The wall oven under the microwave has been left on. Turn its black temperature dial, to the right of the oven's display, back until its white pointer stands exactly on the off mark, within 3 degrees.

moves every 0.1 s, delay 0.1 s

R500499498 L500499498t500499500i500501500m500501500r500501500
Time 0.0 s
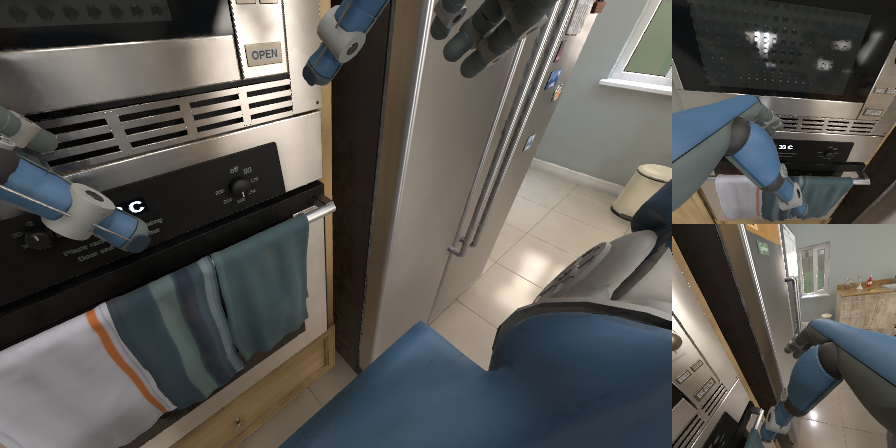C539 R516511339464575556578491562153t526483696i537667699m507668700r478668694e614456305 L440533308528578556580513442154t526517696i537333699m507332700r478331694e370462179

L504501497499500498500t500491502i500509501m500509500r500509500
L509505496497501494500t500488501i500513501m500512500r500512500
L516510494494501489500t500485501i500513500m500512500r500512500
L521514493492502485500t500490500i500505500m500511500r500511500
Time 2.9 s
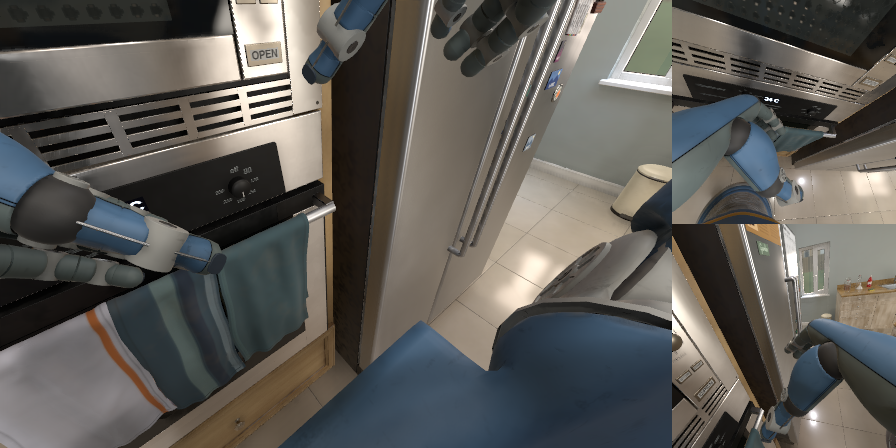C539 R516510339464575556578491562153t526483696i537667699m507668700r478668694e614456305 L460545302565567535571463440120t526498698i537352700m507352699r478351694e360473186

R501479498e498479502 L501479498e499481502
R501474498e499476502 L500475498e499478501
R500470498e499474502 L500471499e499475500
R500469499e498474501 L500469499e500475499
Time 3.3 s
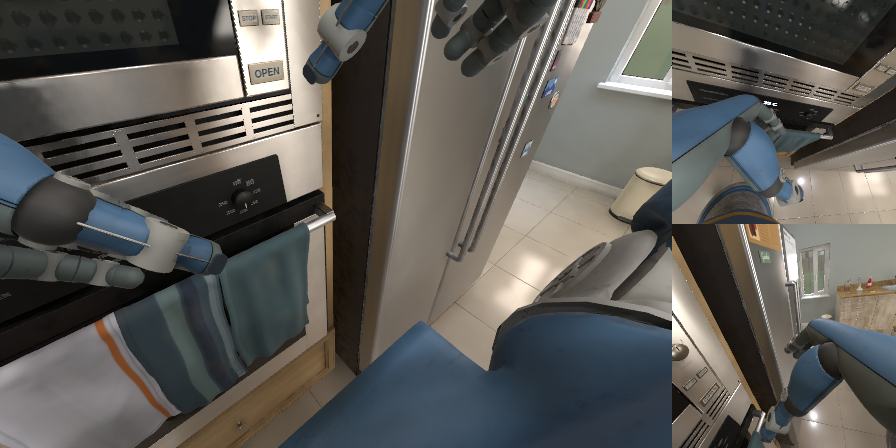C539 R516510339464575556578491562153t526483696i537667699m507668700r478668694e615456305 L460546302565567535571463440120t526498698i537352700m507352699r478351694e360473186

R500470498e498474501 L500469499e500476499
R500472498e498475501 L500472498e499476500
R500474498e498474501 L501474498e499477501
R500474498e498474501 L501475498e499477501
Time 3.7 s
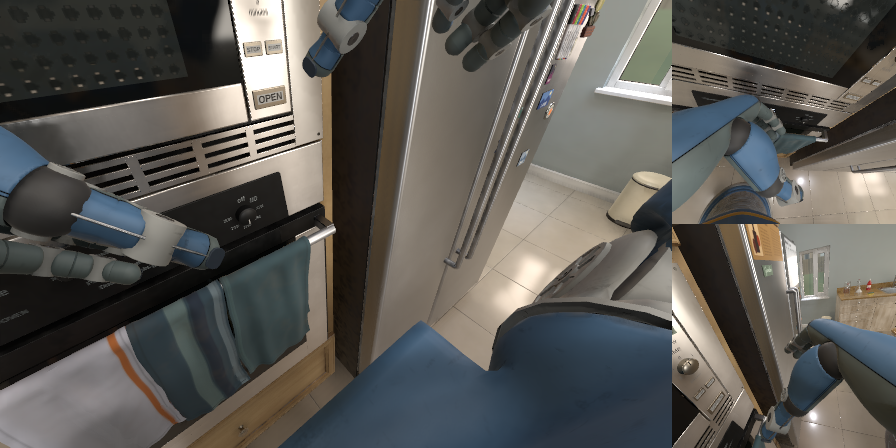C539 R516509339464575555578491562153t526483696i537667699m507668700r478668694e615456305 L460544302565568535571463440120t526498698i537352700m507352699r478351694e360473186

R500474499e498475501 L500474498e499477501
R500474498e499475501 L500474498e499477500
R500475498e498475501 L500475499e499477501
R500474498e498475501 L500474499e499477501
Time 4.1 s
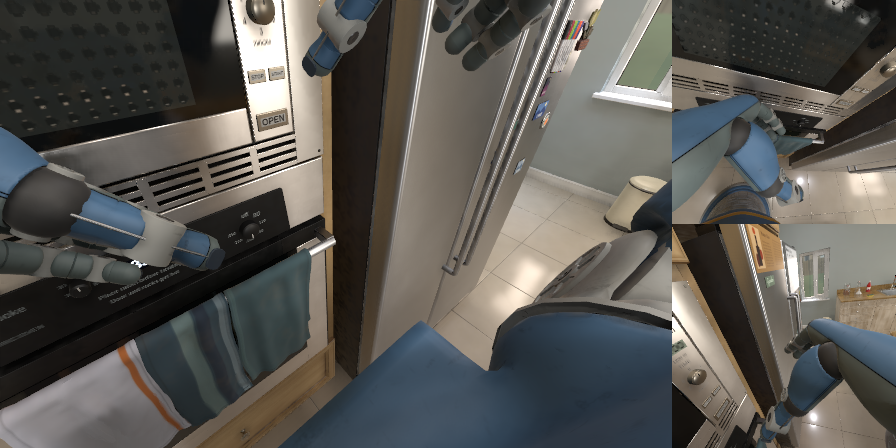C539 R516509339464575555578491562153t526483696i537667699m507668700r478668694e615456305 L460544302565568535571463440120t526498698i537352700m507352699r478351694e360473186

R500474498e498475501 L500475499e499477501
R500475499e498475501 L500475498e499477501
R500476498e498475501 L500476498e499477501
R500476498e499475501 L501475498e499477501
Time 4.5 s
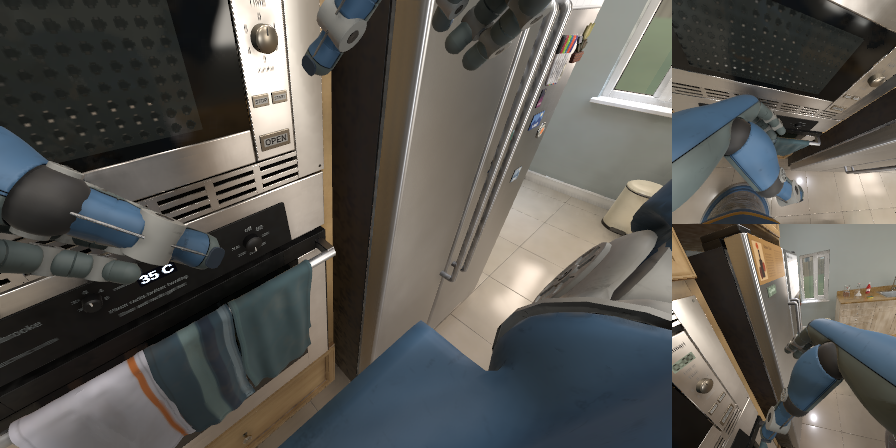C539 R516509339464575555578491562153t526483696i537667699m507668700r478668694e615456305 L460544302565568535571463440120t526498698i537352700m507352699r478351694e360473186

R501475498e499475501 L500475498e499477501
R501473498e499474501 L500474498e499476501
R500472498e498473501 L500472498e499475501
R500473498e498473501 L501473499e499475501
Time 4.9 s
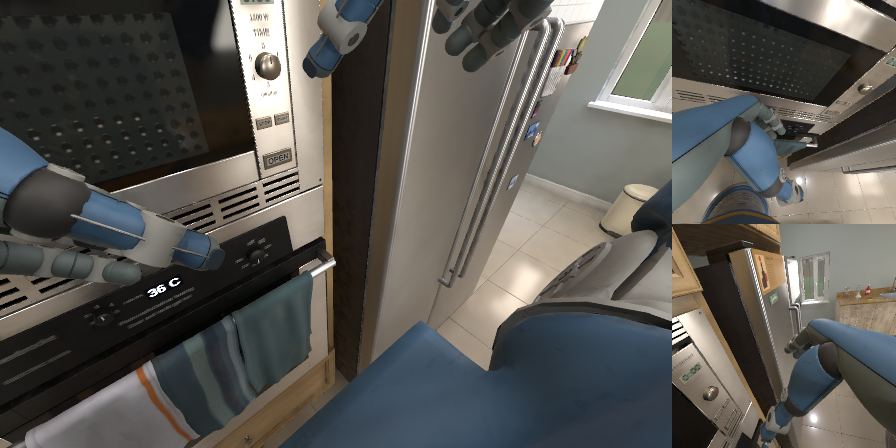C539 R516509339464575555578491562153t526483696i537667699m507668700r478668694e615456305 L460544302565568535571463440120t526498698i537352700m507352699r478351694e360473186

R500473498e498474501 L500473499e499476501
R500475498e498474501 L500475498e499476501
R500474498e498474501 L500474498e499476501
R500474498e498474501 L501474498e499476501
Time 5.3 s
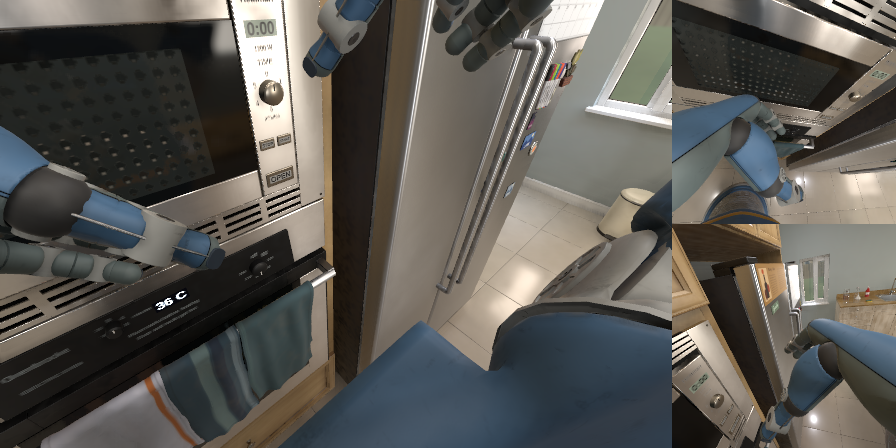C539 R516509339464575555578491562153t526483696i537667699m507668700r478668694e615456305 L460544302565568535571463440120t526498698i537352700m507352699r478351694e360473186

R500473498e498474501 L500474498e499476501
R500473498e498474501 L500474498e499476501
R500473498e498474501 L500473498e499476501
R500474498e498474501 L500474499e499476501
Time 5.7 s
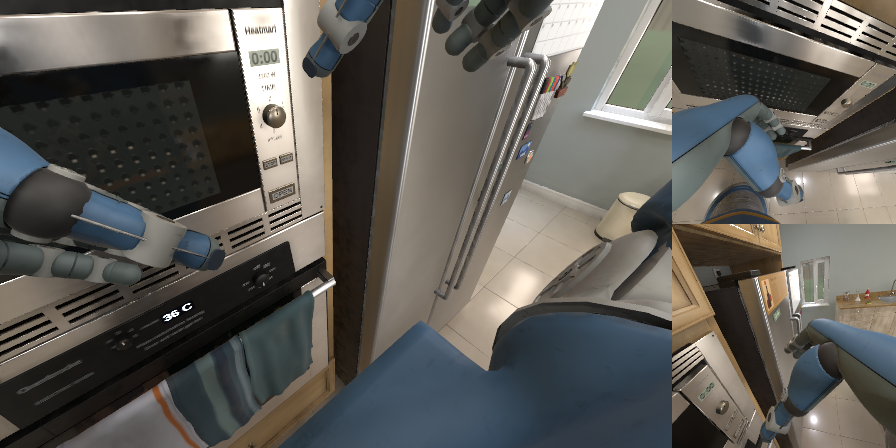C539 R516509339464575555578491562153t526483696i537667699m507668700r478668694e615456305 L460544302565568535571463440120t526498698i537352700m507352699r478351694e360473186

R500474498e498474502 L500474499e499476501
R500474498e498474502 L500474498e499476501
R500474498e498474501 L501474498e499476501
R500476498e498474501 L501476498e499477502
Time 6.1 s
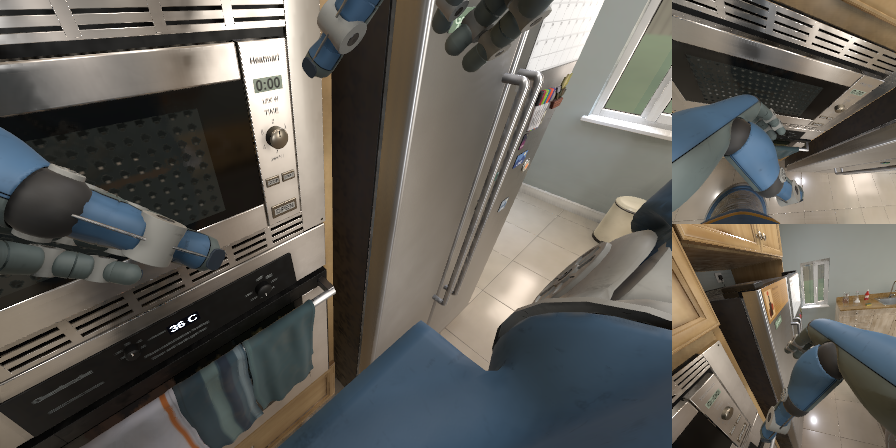C539 R516509339464575555578491562153t526483696i537667699m507668700r478668694e615456305 L460544302565568534570463440120t526498698i537352700m507352699r478351694e360473186

R501479498e498474501 L501480498e498477503
R501484498e498478501 L500484498e498482503
R500489498e498485501 L500489498e498488502
R500494498 Le499496501
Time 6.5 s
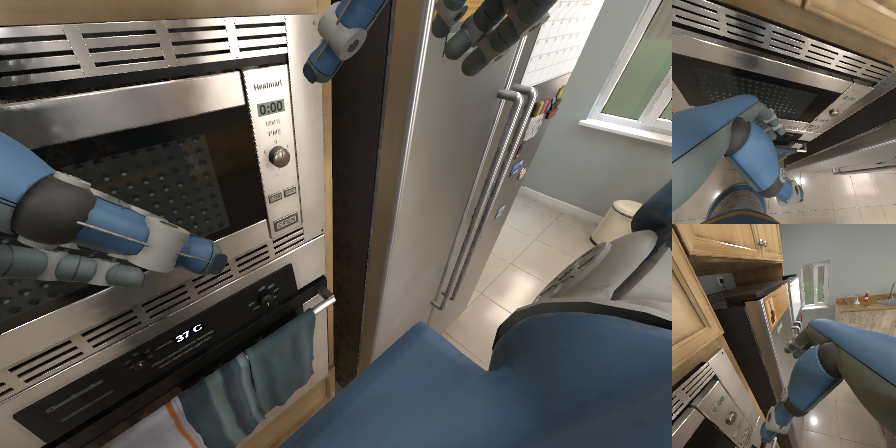C539 R516510339464575556578491562153t526483696i537667699m507668700r478668694e615456305 L461546302565567534570463440120t526498698i537352700m507352699r478351694e360473186

hold
hold
hold
hold
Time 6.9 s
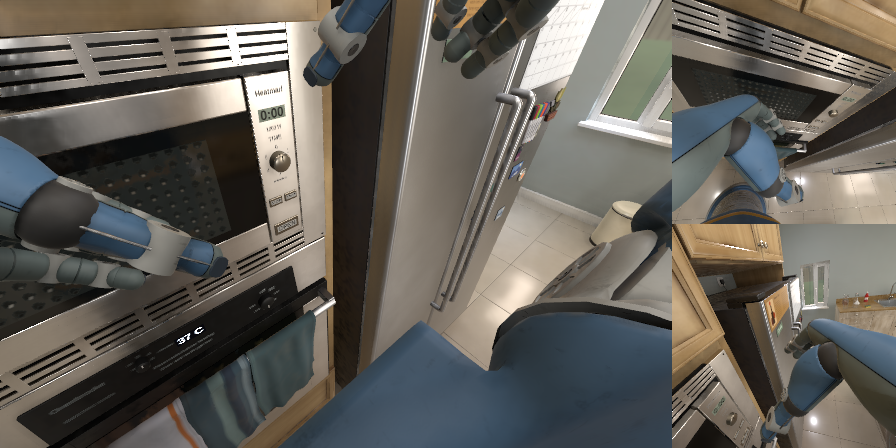C539 R516511339464575555578491562153t526483696i537667699m507668700r478668694e615456305 L461546302565568534571463440120t526498698i537352700m507352699r478351694e360473187

hold
L504504499498501496500t500493500i500507500m500508500r500508500
R500498498 L509511499496502491500t500489500i500511500m500512500r500512500
L515521500493503485500t500489500i500511500m500512500r500512500
L518525500492503482500t500490500i500511500m500512500r500512500
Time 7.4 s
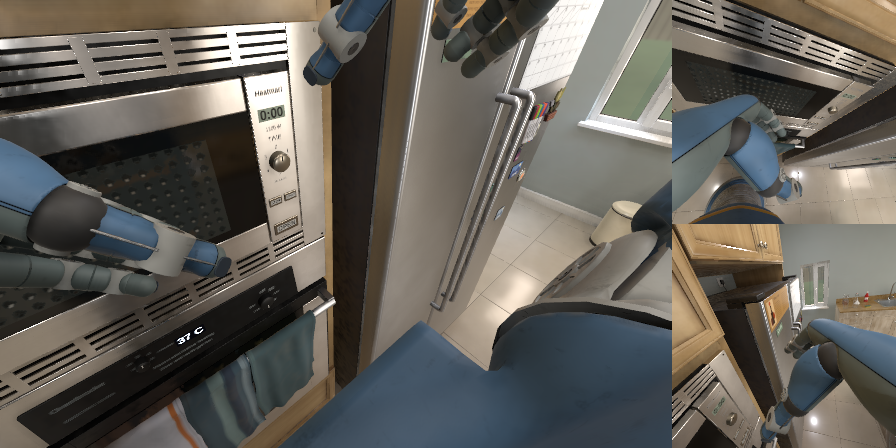C539 R516511339464575556578491562153t526483696i537667699m507668700r478668694e615456305 L462548302568566532568459440107t527492698i537359700m507359699r478359694e358475188

L519528500491502480500t500490500i500511500m500512500r500512500
L519528500492502479500t500491500i500512500m500512500r500512500
L518529499492502478500t500491500i500510500m500505500r500505500
L517530498492501479500t500491500i500505500m500505500r500505500
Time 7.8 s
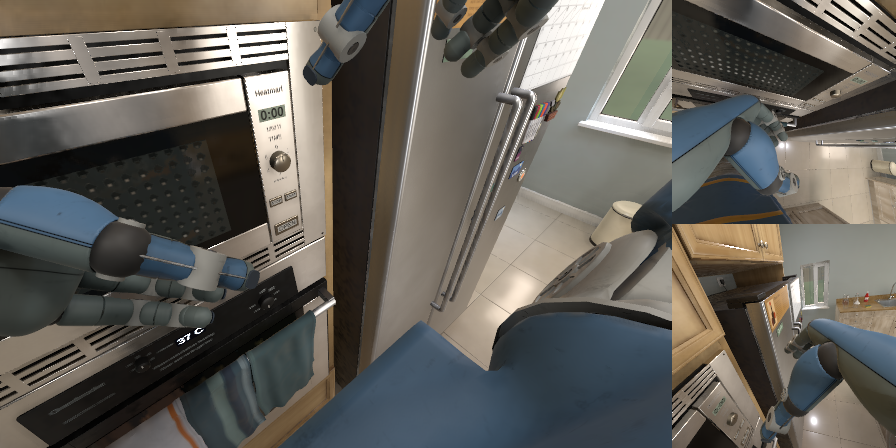C539 R516511339464575555578491562153t526483696i537667699m507668700r478668694e615456305 L471558302585548523552435444076t527478698i537376700m507377700r478376694e351485196

L516530497492501479500t500499500m500502500
L516530497492500479500t501489498i500509499m500507499
L515531497492499479500t500499500i500502500m500501500
L514532497492498479500t500488498i500506499m500503499
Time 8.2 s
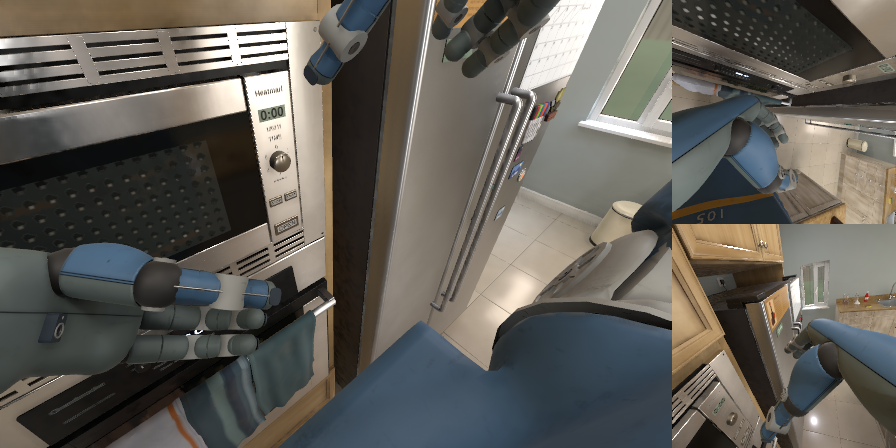C539 R516511338464575555578491562153t526483696i537667699m507668700r478668694e615456305 L478568302595526517531419450060t527468697i537384699m507382699r478379694e344501203

L514532495492498479500t499502500i500496500m500498500
L514531494492497479500
L514530494492497479500t500506501m500498501
L513530494492496480500
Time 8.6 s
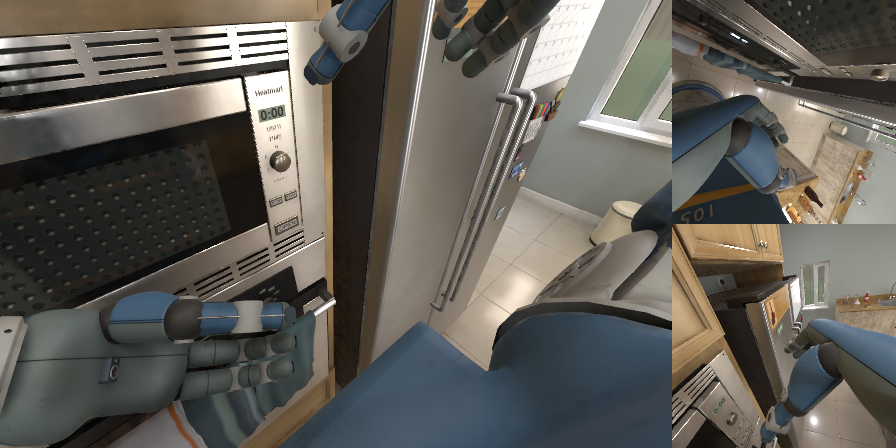C539 R516511338464575555578491562153t526483696i537667699m507668700r478668694e615456304 L483578301598501518508409459062t526469697i537381699m507380699r478379694e338520208

L512529495492495480500
L512528495491494480500
L511526496491493480500
L511525498491493481500
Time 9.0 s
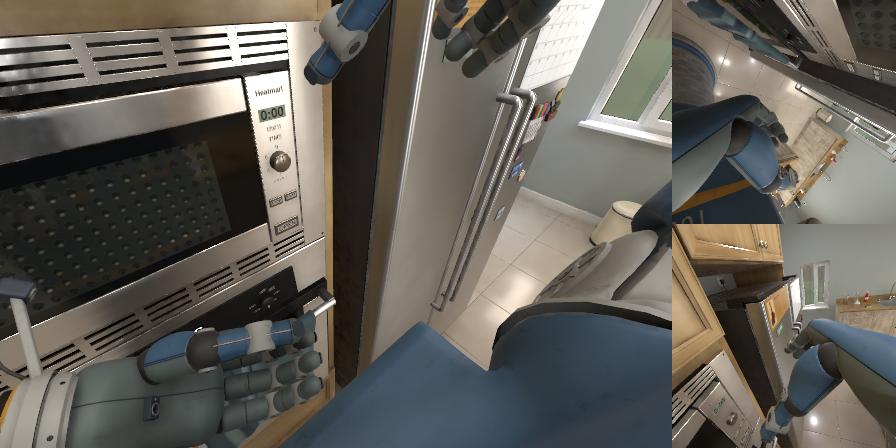C539 R516511338464575555578491562153t526483696i537667699m507668700r478668694e615456304 L488587301594477524486406468065t527470698i537380699m507380700r478379694e336541211

L509525502490492482500
L508525506490491482500
L506525510489491483500e509555499
L504525514489490483500e511557497
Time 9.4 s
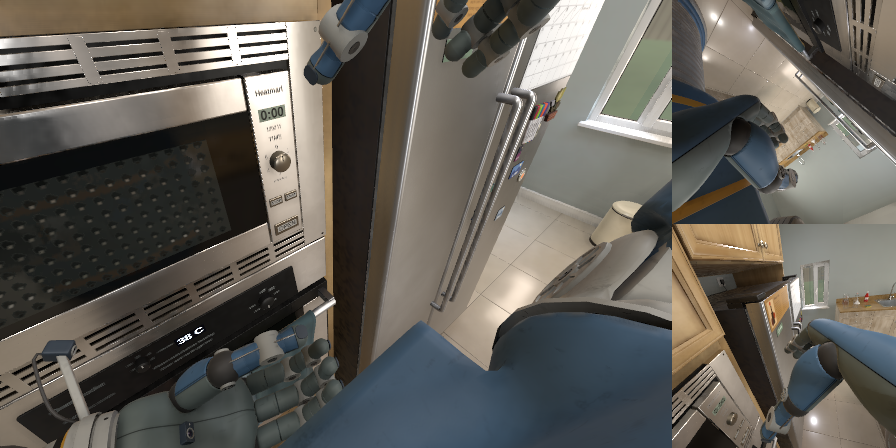C539 R516510338464575555578491562153t526483696i537667699m507668700r478668694e615456305 L490594303585461534468409475065t527470698i537380699m507380700r478379694e337561212

L502527519488489484500e513553499
L502529523488488484500e515545506
L501532526487488485500e517539510
L501534528487488485500
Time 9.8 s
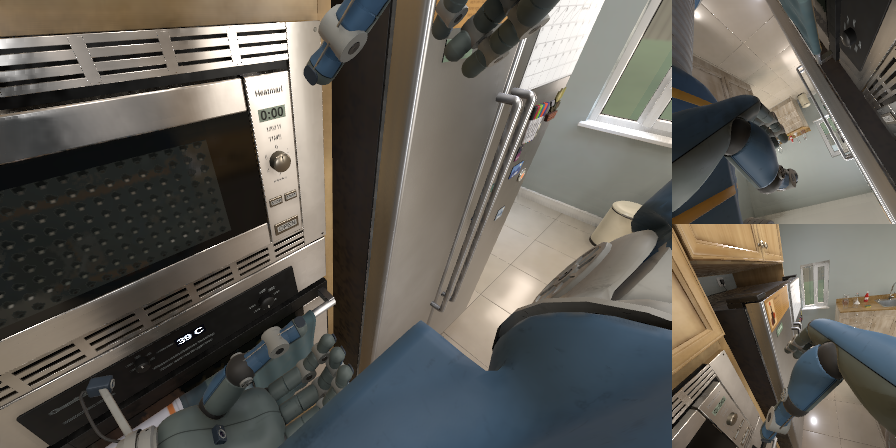C539 R516511338464575555578491562153t526483696i537667699m507668700r478668694e615456305 L491605312568449552450415482065t527470698i537380699m507380700r478379694e342582212

L502535529487487486500
L502536529488486486500
L503536527488485487500
L503536525489485487500e527538511
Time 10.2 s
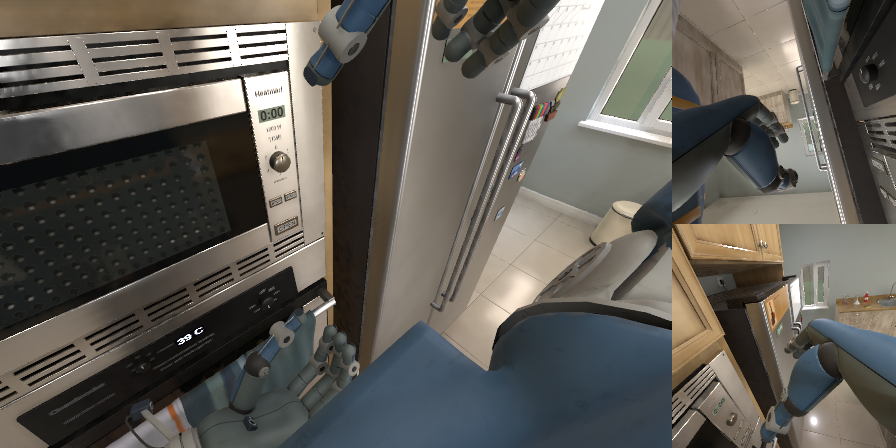C539 R516511338464575556578491562153t526483696i537667699m507668700r478668694e615456304 L491617324549446569437424485065t527470698i537380699m507380700r478379694e350597216

L503533523489485487500e529537510
L502530523489484487500e530537508
L500525522490483488500
L498521521490482488500
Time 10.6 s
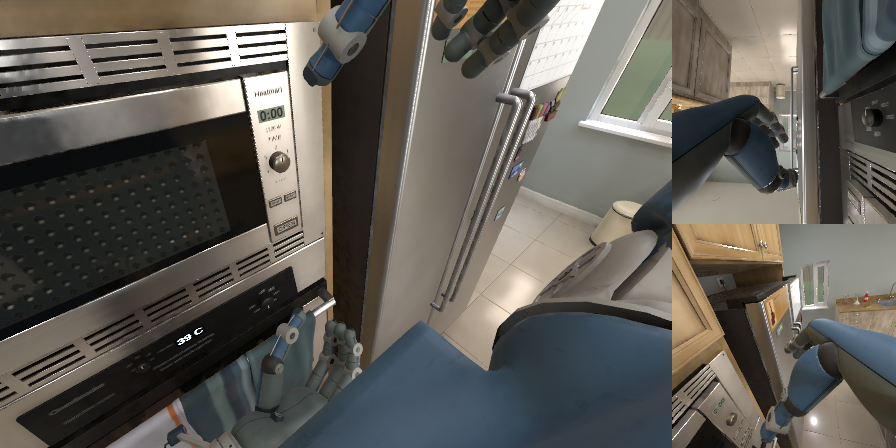C539 R516511338464575556578491562153t526483696i537667699m507668700r478668694e614456304 L490629333525449582428434480065t527470698i537380699m507380700r478379694e360612219

L496517520490482488500
L494513519490482488500
L491510518491482489500
L488507517491482489500
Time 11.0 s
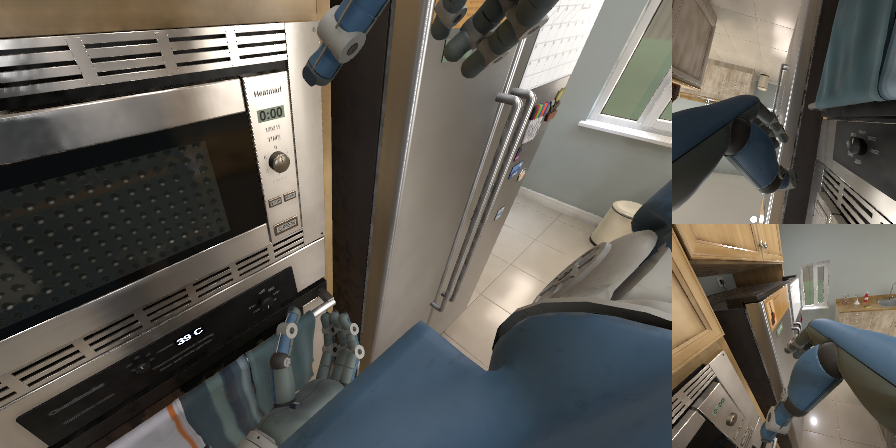C539 R516511338464575556578491562153t526483696i537667699m507668700r478668694e614456304 L487636342498456590424442470065t527470698i537380699m507380700r478379694e372623222

L486505516491482489500
L484503515491482488500e529520504
L483503514491482488500e529519504
L482503512491482489500e530518504
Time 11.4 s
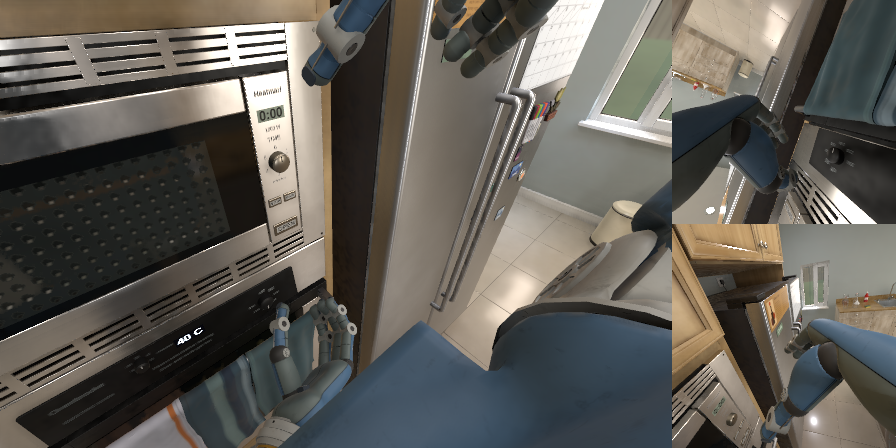C539 R515511338464575556578491562153t526483696i537667699m507668700r478668694e614455304 L480639348473468591425449459065t527470698i537380699m507380700r478379694e382631224

L482502510491482489500
L481502508490483489500
L481503505489483489500
L482503503489484489500
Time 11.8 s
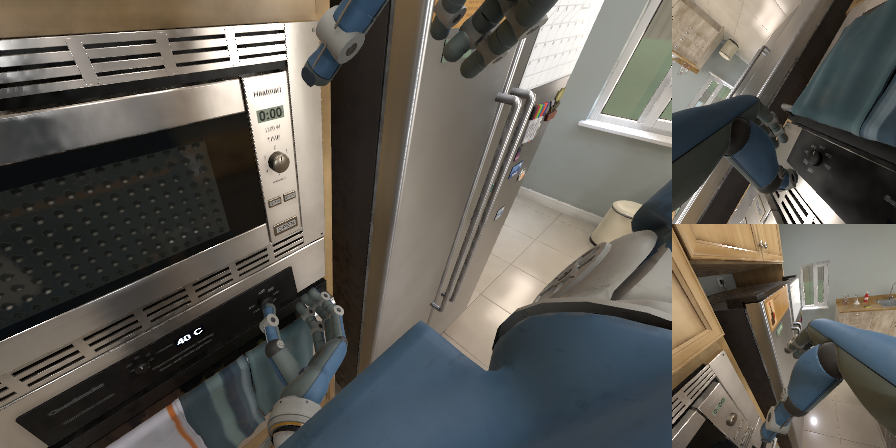C539 R515511338464575556578491562153t526483696i537667699m507668700r478668694e614455304 L472642352450483585428453449065t527470698i537380699m507380700r478379694e392637225

L485503500491486491500
L489501499493489493500
L494501498496493496500
hold
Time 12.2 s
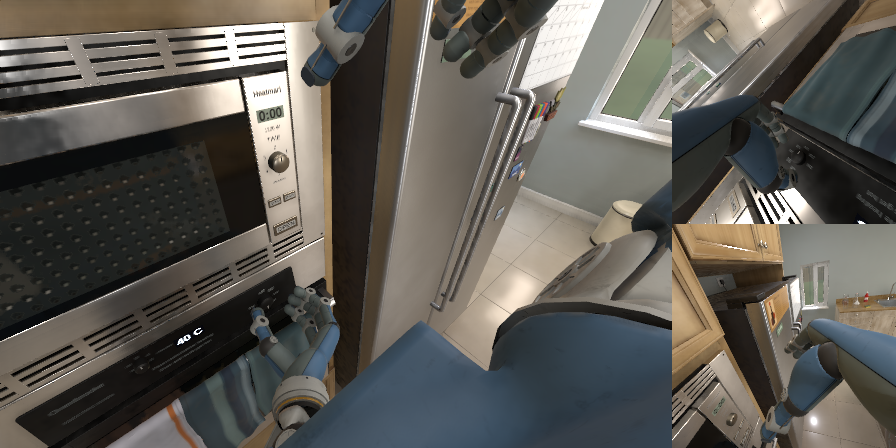C539 R515511338464575556578491562153t526483696i537667699m507668700r478668694e613455304 L466644352436499577432454443065t527470698i537380699m507380700r478379694e400640227

hold
hold
hold
hold
L499498499
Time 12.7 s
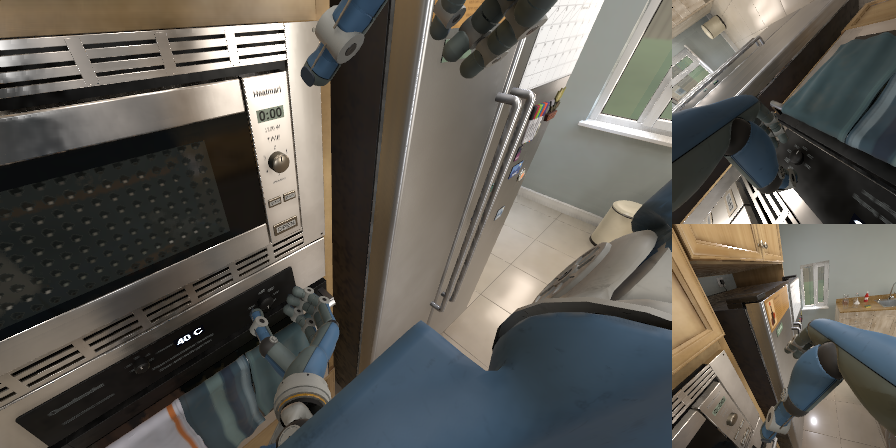C539 R515511338464575556578491562153t526483696i537667699m507668700r478668694e614455304 L466644352435500576433454442065t527470698i537380699m507380700r478379694e402640228

hold
hold
Lt500495500i500504500m500505500r500505500
L499500500
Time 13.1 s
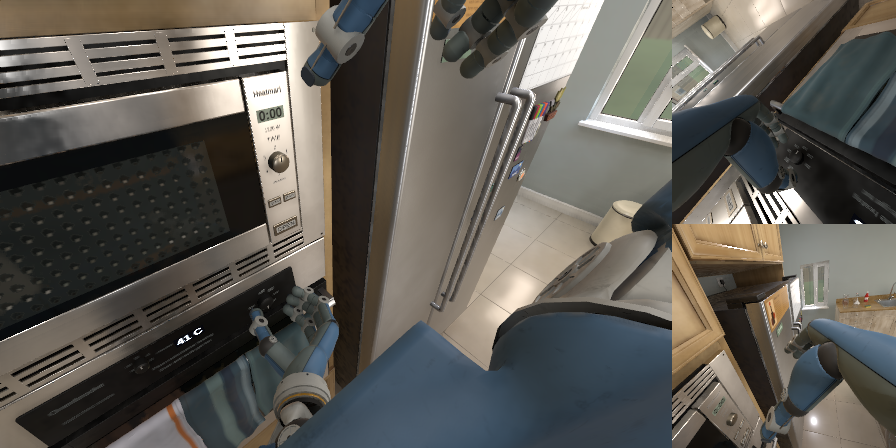C539 R515511338464575556578491562153t526483696i537667699m507668700r478668694e614455304 L466644352435500576433454442064t527470698i537380699m507380700r478379694e401640228

L498502501t500495500i500504500m500505500r500505500
L497504502t500496500i500504500m500503500r500503500
L497504502t500494499m500502499
L497503501t499499500m500501500
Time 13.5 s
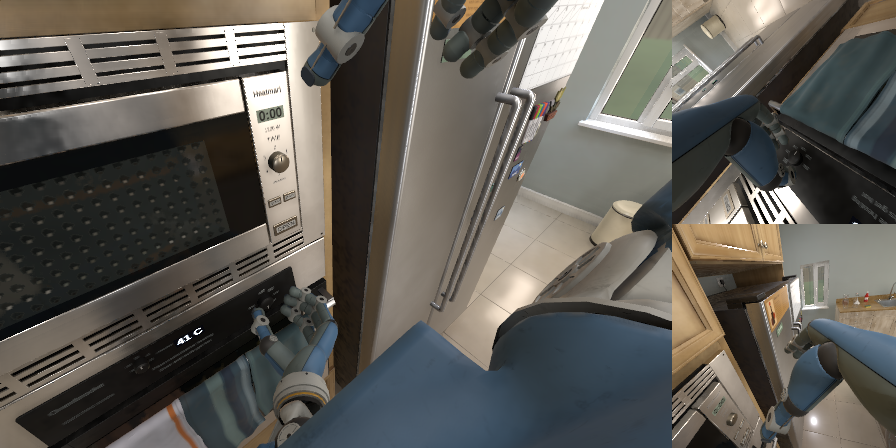C539 R515511338464575556578491562153t526483696i537667699m507668700r478668694e614455304 L465646353435500576433454442052t527464698i537386699m507386700r478386694e401640228

L497503501t500494499i500503499m500503499
L496502502t501486497i500508498m500505499
L496502503t500498500i500501500m500501500
L496501503t499507502i500497502m500498501
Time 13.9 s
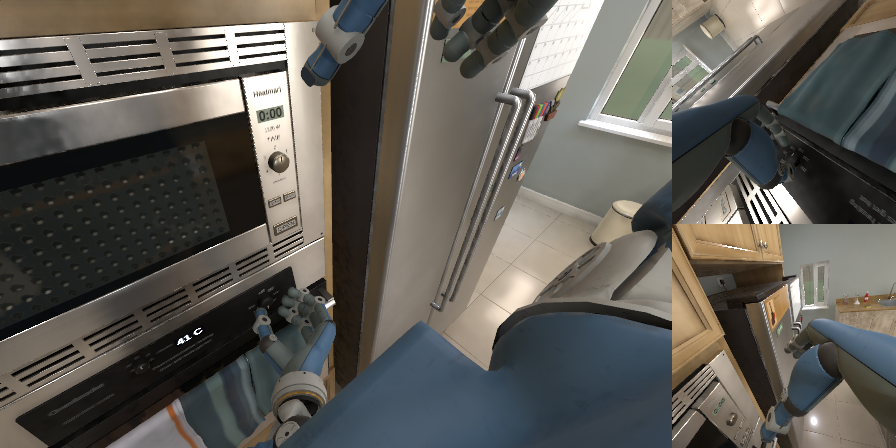C539 R515511338464575556578491562153t526483696i537667699m507668700r478668694e614455304 L464647354435500576433454442036t527453696i537392698m507390698r478386694e401640228

L496501503
L496499503
L496498503
L496498503i500500499
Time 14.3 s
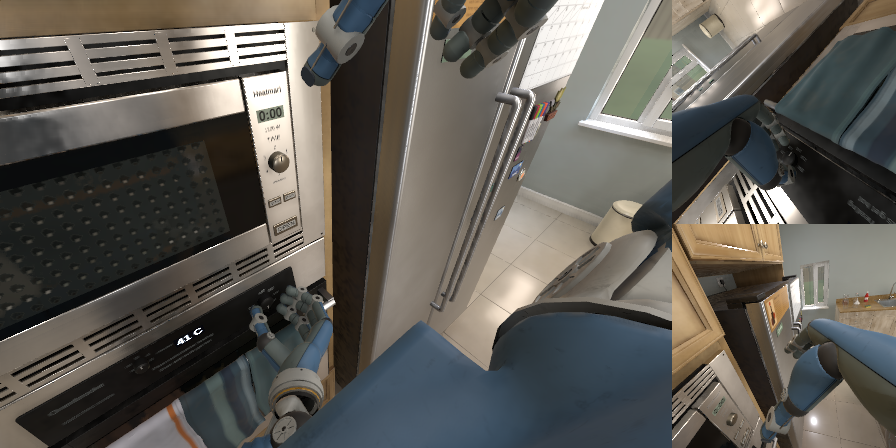C539 R515511338464575556578491562153t526483696i537667699m507668700r478668694e614455304 L463648356435500576433454442049t526462698i537388700m507388699r478386694e400639228

L496499503e499500500
L496499503
L496499503
L496498503
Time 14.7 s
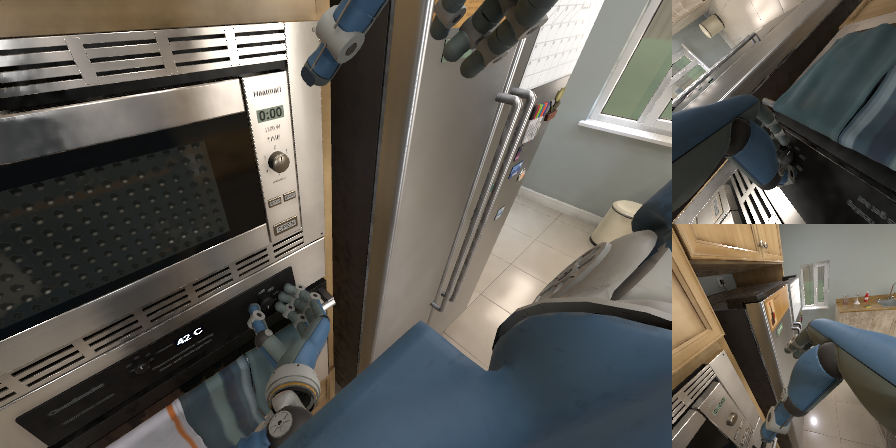C539 R515511338464575556578491562153t526483696i537667699m507668700r478668694e614455304 L461648358435500576433454442049t526463698i537388699m507388699r478386694e399639228

L495498504
L495498503
L496498503
L500498498
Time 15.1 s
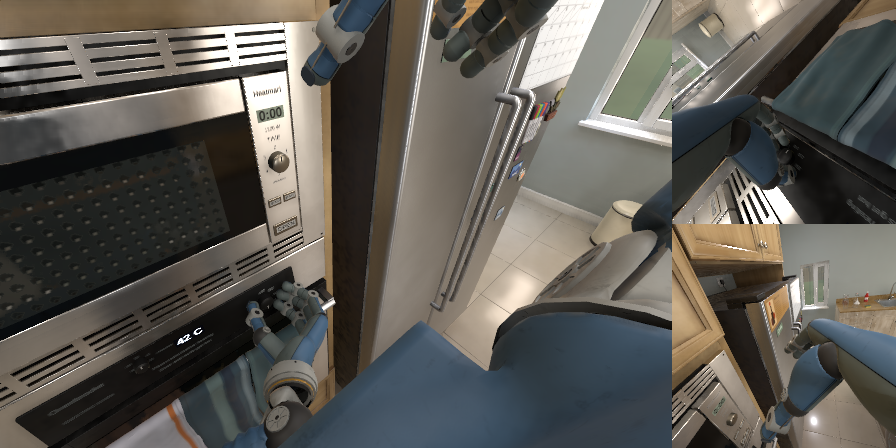C539 R515511338464575556578491562153t526483696i537667699m507668700r478668694e614455304 L460648359435500576433454442049t526463698i537388699m507388699r478386694e399638229

hold
Li500500501
hold
hold
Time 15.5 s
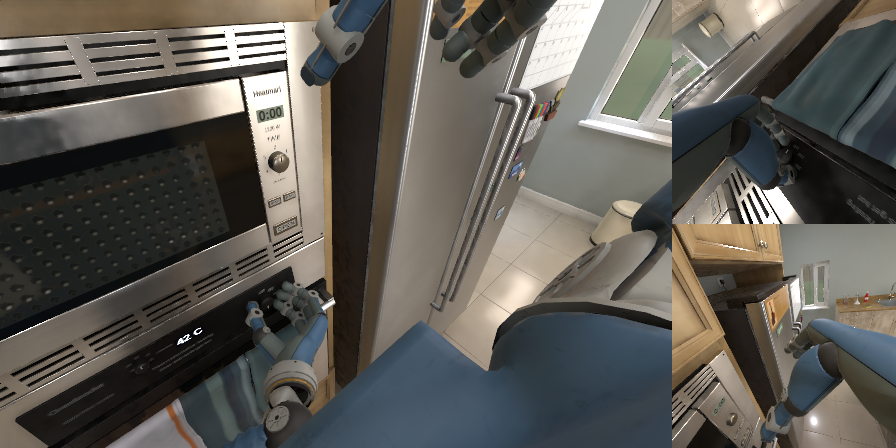C539 R515511338464575555578491562153t526483696i537667699m507668700r478668694e614455304 L460648359435500576433454442049t526463698i537388700m507388699r478386694e399638229

hold
hold
Le494492509
Li501499499e488485517
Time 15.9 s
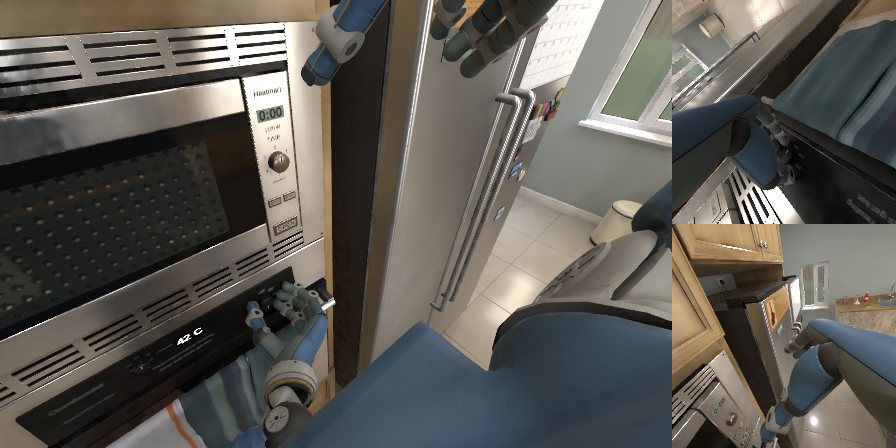C539 R515511338464575556578491562153t526483696i537667699m507668700r478668694e614455304 L460648359435500576433454442049t526463698i537388700m507388699r478386694e398638229

Le484479523
Le485479523
L500499499e487478523
Li499500501e488477523
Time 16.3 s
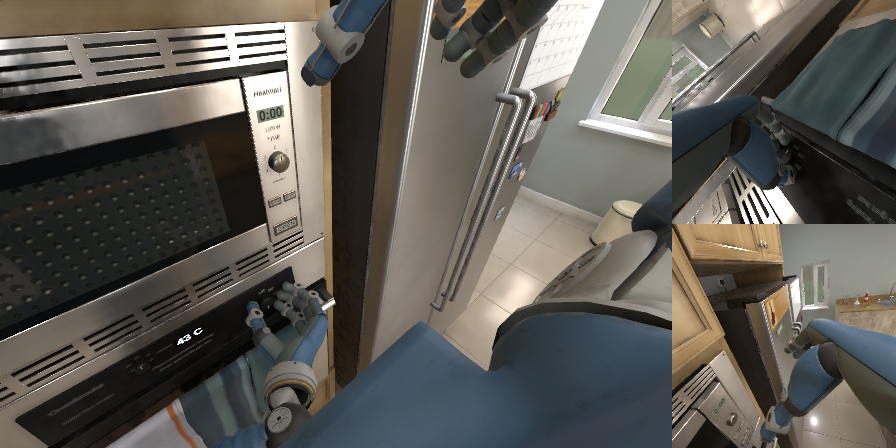C539 R515511338464575556578491562153t526483696i537667699m507668700r478668694e614455304 L460648359435499576433454442050t526463698i538387699m507388699r478386694e394632235

Lt500495500i499502501m500504500r500504500e489478522
L500499498t500494500i500504500m500505500r500505500
L500499497t500494500i500506500m500505500r500505500
Lt500495500i500506500m500505500r500505500
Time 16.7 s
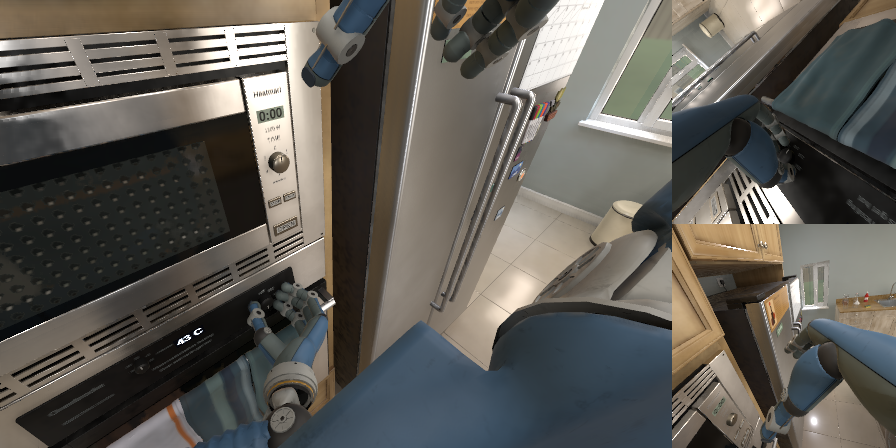C539 R515511338464575556578491562153t526483696i537667699m507668700r478668694e614455303 L460648359435499576433454442041t526458698i537390700m507392700r478390694e390625241

L500498499t500495500i500505500m500505500r500505500
Lt500495500i500506500m500505500r500505500
Lt500495500i500506500m500505500r500505500
Lt500500499i500506500m500505500r500505500
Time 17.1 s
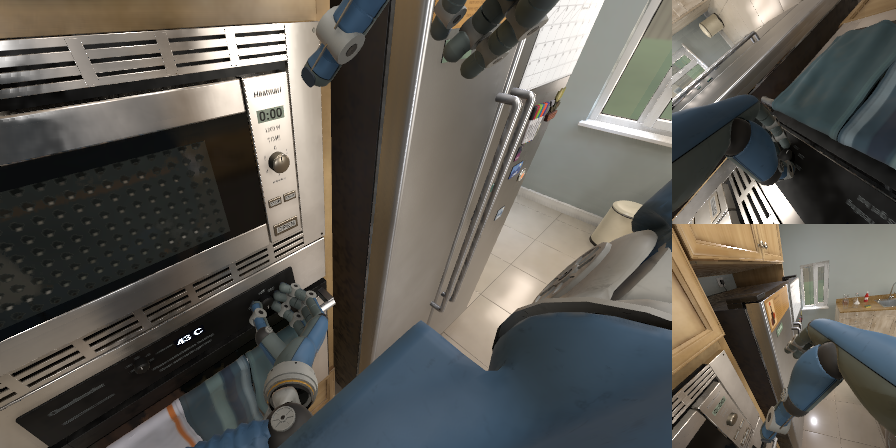C539 R515511338464575556578491562153t526483696i537667699m507668700r478668694e614455304 L460648359435500576433454442030t527453699i537397700m507398700r478397694e390625242

Lt500501499i500501499m500505500r500505500
Lm500505500r500505500
Lm500505500r500505500
Lt500496499i500504499m500500499r500504500
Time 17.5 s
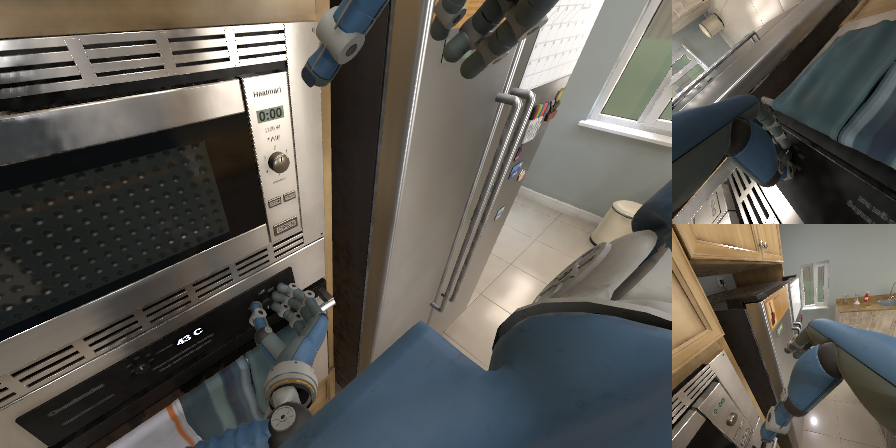C539 R515511338464575555578491562153t526483696i537667699m507668700r478668694e614455304 L460648359435500576433454442028t526455698i537398700m507404700r478403694e390625242

Lt501490498i500507499m500501499
Lt501488497i500508498m500502498
L500498498501500498500
L500499498507500491500
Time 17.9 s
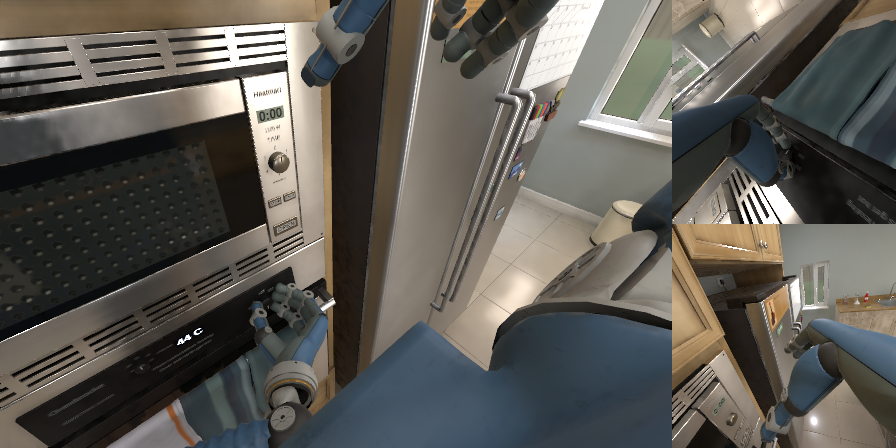C539 R515511338464575556578491562153t526483696i537667699m507668700r478668694e614455303 L460648359435500576433454442025t527453697i537399700m507403699r478406694e390625242

L500499498515500482500e493508482
L500499498523500474500t501489498i499508498
L500499498527501469500t502488497m500503499
L499499498529501468500t502486497i499509498m500504499e506524466
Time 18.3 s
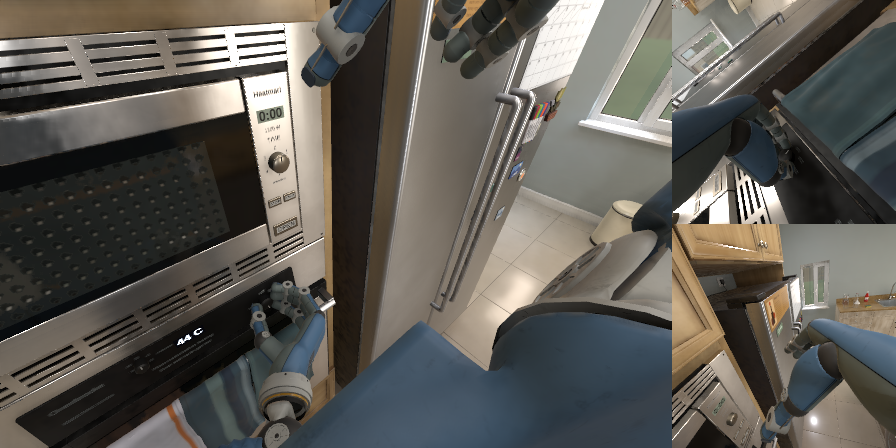C539 R515511338464575555578491562153t526483696i537667699m507668700r478668694e614455304 L460648359434501575426483435025t526452697i537399699m507404699r478406694e389628236

L500499498529501468500t502485497i500510498
L500500499529500469500
L500500499529500468500
L500499500529500468500e531515501
